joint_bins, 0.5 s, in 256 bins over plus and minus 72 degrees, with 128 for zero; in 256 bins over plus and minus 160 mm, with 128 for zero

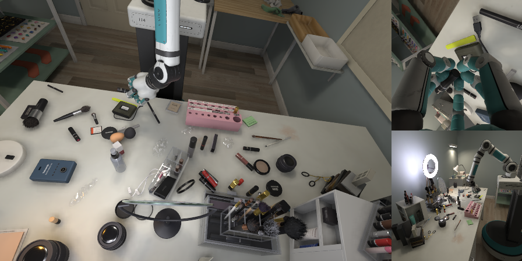R joints -13 44 118 -37 53 55, 407 -42 110, -31 -57 -76, 95 -23 -21, 18, tips 0 -18 143, 14 -4 142, 9 12 141, -7 17 143, -17 -10 144. Torso joints 720. Base. Camera 973 160 661, -60 9 -80, -4 99 14

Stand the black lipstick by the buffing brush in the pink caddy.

93 127 136 104 142 92 23 128 128 128 128 128 128 128 128 128 128 128 128 128 128 128 128 128 128 128
